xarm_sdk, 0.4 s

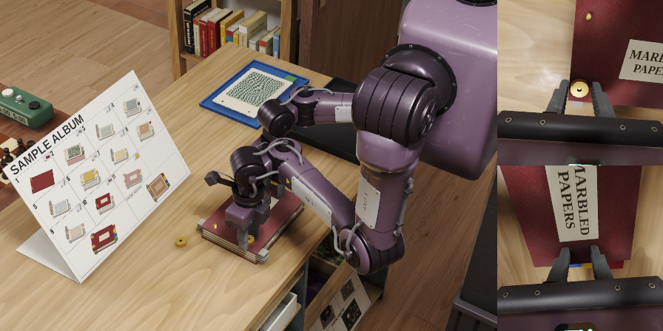R 432 -31 50, 0 0 -100, 100 0 0, 30. L 386 143 55, 0 0 -100, 3 -100 0, 33. Base. Camera -226 1040 1204, 43 -63 -65, -83 -56 0
right.set_servo_cartesian([431.8, -31.1, 49.5, 180.0, -0.1, 89.8])
right.set_gripper_position(233)
left.set_servo_cartesian([386.2, 143.1, 54.7, 179.8, 0.1, 2.0])
left.set_gripper_position(256)
base.move(0.0, 0.0, 0.0)

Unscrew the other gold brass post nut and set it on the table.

right.set_servo_cartesian([430.9, -31.7, 47.0, 180.0, 0.0, 89.9])
right.set_gripper_position(234)
left.set_servo_cartesian([386.5, 144.0, 54.6, 179.8, 0.1, -27.1])
